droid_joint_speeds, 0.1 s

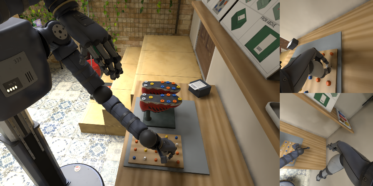R joints 120 10 -77 100 -95 102 -91, 438 54 613, 0 0 -100, 100 0 0, 96, tips 15 -12 123, 21 106 124, 4 106 125, -13 107 122, -28 104 102. L joints 30 8 -29 59 -16 -73 80, 616 240 46, 1 0 -100, -62 -79 0, 4, tips 15 -33 124, 16 -60 126, 7 -44 69, -10 -40 61, -21 -40 55. Torso joints 874. Base. Camera 718 -269 843, -35 71 -61, 89 45 0

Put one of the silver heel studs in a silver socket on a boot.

[-0.01, 0.00, -0.01, 0.01, -0.01, -0.01, 0.01, 0.00, 0.000, 0.000, 0.000, 0.000, 0.000, 0.000, 0.000, 0.000, 0.000, 0.000, 0.000, 0.000, 0.000, 0.000, 0.000, -0.09, 0.17, 0.07, 0.59, 0.08, -0.59, 0.07, 1.00, 0.000, 0.000, 0.000, 0.000, 0.000, 0.000, 0.000, -0.001, -0.010, 0.000, 0.000, 0.000, -0.001, -0.006, -0.011, 0.007, 0.000, 0.000, 0.00]
